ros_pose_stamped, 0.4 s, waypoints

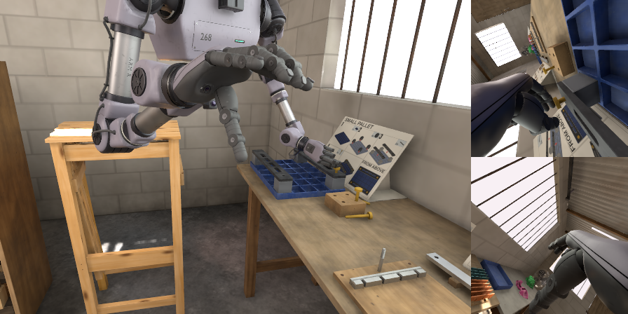R 485 -288 425, 83 -6 -56, 56 16 81, 96, tips 15 -12 123, 26 105 124, 5 106 125, -16 106 122, -40 102 103. L 215 507 125, 67 68 -30, -70 72 4, 19, tips 15 -29 125, 22 -62 125, 5 -65 126, -11 -40 66, -27 -38 59. Base. Camera 690 -540 482, -68 67 -31, 69 72 3
right_pose: {position: {x: 0.4848, y: -0.2880, z: 0.4247}, orientation: {x: 0.582, y: 0.664, z: 0.285, w: 0.373}}
right_gripper: {position: 0.0960}
right_thumb: {thumb_x: 0.0150, thumb_y: -0.0120, thumb_z: 0.1231}
right_index: {index_x: 0.0259, index_y: 0.1055, index_z: 0.1244}
right_middle: {middle_x: 0.0050, middle_y: 0.1063, middle_z: 0.1253}
right_ring: {ring_x: -0.0161, ring_y: 0.1062, ring_z: 0.1217}
right_little: {little_x: -0.0397, little_y: 0.1021, little_z: 0.1032}
left_pose: {position: {x: 0.2153, y: 0.5071, z: 0.1254}, orientation: {x: -0.291, y: 0.751, z: 0.239, w: 0.542}}
left_gripper: {position: 0.0192}
left_thumb: {thumb_x: 0.0150, thumb_y: -0.0293, thumb_z: 0.1248}
left_index: {index_x: 0.0218, index_y: -0.0625, index_z: 0.1250}
left_middle: {middle_x: 0.0050, middle_y: -0.0645, middle_z: 0.1255}
left_ring: {ring_x: -0.0113, ring_y: -0.0397, ring_z: 0.0656}
left_little: {little_x: -0.0271, little_y: -0.0378, little_z: 0.0591}
base: {forward: 0.0000, left: 0.0000, turn_left: 0.000}

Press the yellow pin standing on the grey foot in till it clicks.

right_pose: {position: {x: 0.4845, y: -0.2886, z: 0.4249}, orientation: {x: 0.582, y: 0.665, z: 0.284, w: 0.373}}
right_thumb: {thumb_x: 0.0150, thumb_y: -0.0119, thumb_z: 0.1231}
right_index: {index_x: 0.0259, index_y: 0.1054, index_z: 0.1244}
right_middle: {middle_x: 0.0050, middle_y: 0.1062, middle_z: 0.1253}
right_ring: {ring_x: -0.0161, ring_y: 0.1062, ring_z: 0.1218}
right_little: {little_x: -0.0397, little_y: 0.1020, little_z: 0.1032}
left_pose: {position: {x: 0.2131, y: 0.5065, z: 0.1052}, orientation: {x: -0.290, y: 0.755, z: 0.242, w: 0.536}}
left_gripper: {position: 0.0209}
left_thumb: {thumb_x: 0.0151, thumb_y: -0.0291, thumb_z: 0.1248}
left_index: {index_x: 0.0218, index_y: -0.0665, index_z: 0.1260}
left_middle: {middle_x: 0.0050, middle_y: -0.0643, middle_z: 0.1255}
left_ring: {ring_x: -0.0115, ring_y: -0.0397, ring_z: 0.0657}
left_little: {little_x: -0.0274, little_y: -0.0377, little_z: 0.0588}
base: {forward: -0.0001, left: 0.0000, turn_left: 0.000}
